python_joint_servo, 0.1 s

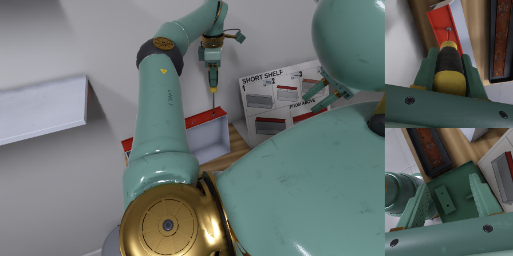R joints 83 80 -80 120 -82 70 -66, 394 -249 1140, 14 65 -75, 98 -20 1, 54. L joints 109 -3 -105 44 -103 111 -101, 566 14 1184, -1 -1 -100, -94 34 1, 29. Torso joints 421. Base. Camera -80 229 1568, 74 -15 -66, -25 -97 -7
right.servo_j([1.457, 1.399, -1.396, 2.090, -1.428, 1.217, -1.156])
right.gripper.move(0.054)
left.servo_j([1.906, -0.047, -1.830, 0.764, -1.804, 1.934, -1.769])
left.gripper.move(0.029)
torso.move(0.421)
base.move(0.000, 0.000, 0.000)

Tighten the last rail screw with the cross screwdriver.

right.servo_j([1.457, 1.397, -1.396, 2.088, -1.428, 1.218, -1.157])
left.servo_j([1.913, -0.046, -1.855, 0.774, -1.773, 1.916, -2.283])
left.gripper.move(0.000)
